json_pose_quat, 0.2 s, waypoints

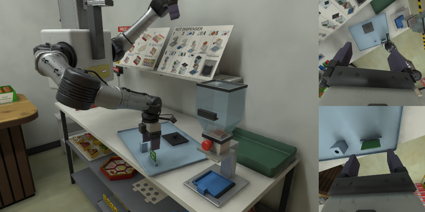R 442 -136 104, 0 0 -100, 76 -65 0, 72. L 463 90 621, 24 9 -97, 34 -94 0, 93. Base. Camera 799 -892 545, -37 88 -31, 92 38 -1
{"right": {"position": [0.442, -0.136, 0.104], "rotation": [0.000, 0.908, 0.419, -0.001], "gripper": 0.072}, "left": {"position": [0.463, 0.090, 0.621], "rotation": [0.022, -0.977, -0.172, -0.126], "gripper": 0.093}, "base": [0.000, 0.000, 0.000]}

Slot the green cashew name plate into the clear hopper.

{"right": {"position": [0.440, -0.136, 0.100]}}
